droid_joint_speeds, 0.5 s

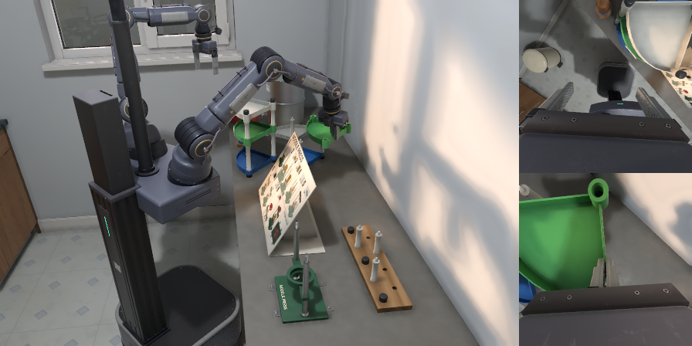R joints 8 45 -13 67 -5 49 -20, 631 -369 214, 27 2 -96, 9 -100 0, 2. L joints -22 12 0 87 -19 89 24, 415 163 444, 0 0 -100, 0 -100 0, 110. Torso joints 584. Base. Camera -685 -1272 936, 61 62 -49, 70 -71 -3

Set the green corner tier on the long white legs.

[-0.43, 0.10, -0.08, -0.04, -0.07, 0.06, 0.49, 1.00, 0.00, 0.00, 0.00, 0.00, 0.00, 0.00, 0.00, 0.00, 0.000, 0.000, 0.000, 0.000]
